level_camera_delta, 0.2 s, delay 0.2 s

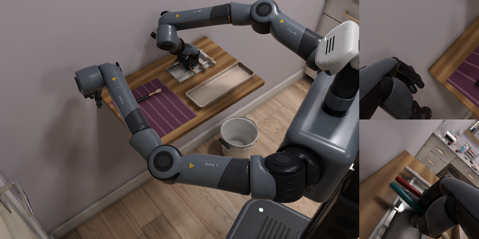R 16 1014 1107, 0 100 -2, 80 1 60, 0, tips 17 41 121, 24 58 123, 6 55 123, -13 40 64. L -306 948 861, 0 100 -1, 43 -1 -90, 37, tips 17 -20 124, 26 -74 124, 6 -73 124, -13 -40 67. Base. Camera 1887, -1 78 63, 100 1 0

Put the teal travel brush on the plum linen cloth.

R490456488503487500500t500503499i500499500m500499499r500500495 L500500500500500500501t500500500i500500500m500499500r500500500 B500500500
